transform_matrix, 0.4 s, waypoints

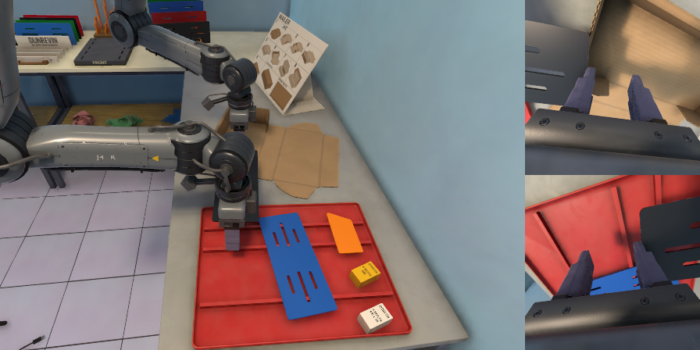R 285 -211 95, 0 -2 -100, -3 100 -2, 56. L 272 134 97, 0 2 -100, -4 100 2, 47. Base. Camera 330 -655 657, 2 75 -66, 100 2 5
right matrix: -1.000 -0.028 0.002 0.285 -0.028 0.999 -0.023 -0.211 -0.002 -0.023 -1.000 0.095; gripper: 0.056
left matrix: -0.999 -0.040 -0.004 0.272 -0.040 0.999 0.019 0.134 0.003 0.019 -1.000 0.097; gripper: 0.047
base: 0.000 0.000 0.000

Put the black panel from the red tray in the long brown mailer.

right matrix: -0.999 0.044 -0.002 0.266 0.044 0.999 0.003 -0.103 0.003 0.002 -1.000 0.097; gripper: 0.060
left matrix: -0.999 0.038 0.003 0.281 0.038 0.999 0.002 0.229 -0.003 0.002 -1.000 0.099; gripper: 0.050
